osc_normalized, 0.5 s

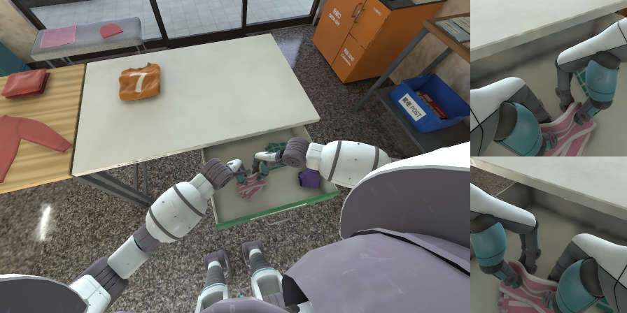R 357 -189 721, -38 31 -87, 92 20 -33, 1, tips 18 50 151, 25 69 154, 6 74 153. L 351 -125 721, -38 -31 -87, -92 20 33, 0, tips 24 -52 151, 28 -72 155, 6 -68 153. Base. Head -15 64. Camera 110 -16 1511, 42 -11 -90, -26 -97 0

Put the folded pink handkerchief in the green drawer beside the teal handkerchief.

[0.223, 0.002, -0.121, -0.007, 0.020, 0.003, 1.00, 0.000, 0.000, 0.000, 0.000, 0.000, 0.000, 0.000, 0.000, 0.000, 0.229, -0.003, -0.123, -0.001, 0.011, -0.007, 0.99, 0.000, 0.000, 0.000, 0.000, 0.000, 0.000, 0.000, 0.000, 0.000, 0.000, 0.000, 0.000, 0.000, 0.000]
